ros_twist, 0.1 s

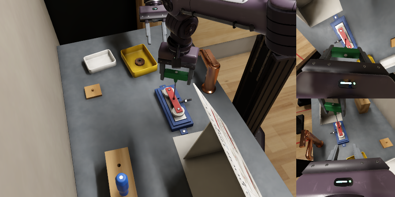R 409 -24 169, 11 74 -66, 99 -14 0, 44. L 397 165 162, 1 0 -100, 88 -48 0, 75. Base. Camera 612 704 774, -14 -61 -78, -97 24 -2

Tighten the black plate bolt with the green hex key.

right_twist: {linear: {x: 0.000, y: 0.000, z: 0.000}, angular: {x: 0.00, y: 0.00, z: 0.00}}
right_gripper: {position: 0.044}
left_twist: {linear: {x: 0.000, y: 0.004, z: -0.006}, angular: {x: 0.00, y: 0.01, z: 2.09}}
left_gripper: {position: 0.066}
cmd_vel: {linear: {x: 0.000, y: 0.000}, angular: {z: 0.00}}
